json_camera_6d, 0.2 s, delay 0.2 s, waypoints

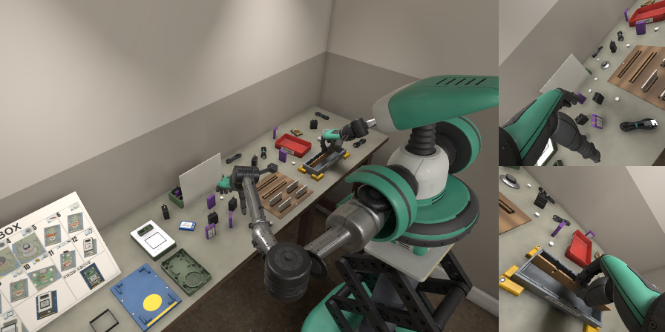R 344 -64 1523, 1 66 75, -71 -52 48, 0, tips 15 40 124, 23 53 125, 7 53 125, -10 43 56, -22 41 51. L -45 117 1175, 0 79 62, 46 55 -70, 96, tips 15 12 123, 21 -106 124, 4 -106 125, -13 -107 122, -28 -104 102. Base. Camera 964, 0 -78 -62
{"right": {"position": [0.344, -0.064, 1.523], "rotation": [-0.707, 0.535, -0.463, -0.707, -0.521, 0.478], "gripper": 0.000, "thumb": [0.015, 0.040, 0.124], "index": [0.023, 0.053, 0.125], "middle": [0.007, 0.053, 0.125], "ring": [-0.010, 0.043, 0.056], "little": [-0.022, 0.041, 0.051]}, "left": {"position": [-0.045, 0.117, 1.175], "rotation": [0.887, -0.285, 0.363, 0.462, 0.546, -0.699], "gripper": 0.096, "thumb": [0.015, 0.012, 0.123], "index": [0.021, -0.106, 0.124], "middle": [0.004, -0.106, 0.125], "ring": [-0.013, -0.107, 0.122], "little": [-0.028, -0.104, 0.102]}, "base": [0.000, 0.000, 0.000]}

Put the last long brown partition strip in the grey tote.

{"right": {"position": [0.344, -0.056, 1.529], "rotation": [-0.707, 0.534, -0.463, -0.707, -0.521, 0.478], "gripper": 0.000, "thumb": [0.017, 0.053, 0.119], "index": [0.022, 0.047, 0.122], "middle": [0.006, 0.047, 0.122], "ring": [-0.010, 0.042, 0.056], "little": [-0.021, 0.041, 0.051]}, "left": {"position": [-0.045, 0.117, 1.175], "rotation": [0.883, -0.292, 0.368, 0.470, 0.545, -0.694], "gripper": 0.096, "thumb": [0.015, 0.012, 0.123], "index": [0.021, -0.106, 0.124], "middle": [0.004, -0.106, 0.125], "ring": [-0.013, -0.107, 0.122], "little": [-0.028, -0.104, 0.102]}, "base": [0.000, 0.000, 0.000]}
